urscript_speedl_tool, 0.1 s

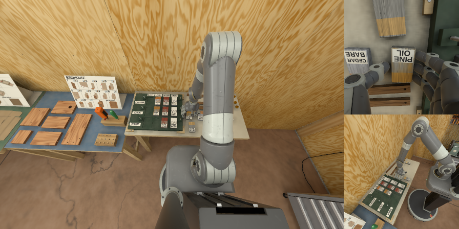R 151 852 495, 0 100 0, -99 0 13, 54, tips 0 -40 176, 30 37 178, 0 38 178, -30 38 178. Base. Camera 879, 0 87 50, 100 0 0

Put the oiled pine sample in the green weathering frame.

speedl(in_tool([-0.006, -0.008, 0.008, 0.00, 0.00, 0.00]), a=5)
rq_move(164)
set_thumb([0.000, 0.000, 0.000])
set_index([0.000, 0.000, 0.000])
set_middle([0.000, 0.000, 0.000])
set_ring([0.000, 0.000, 0.000])
set_base([0.000, 0.000, 0.00])
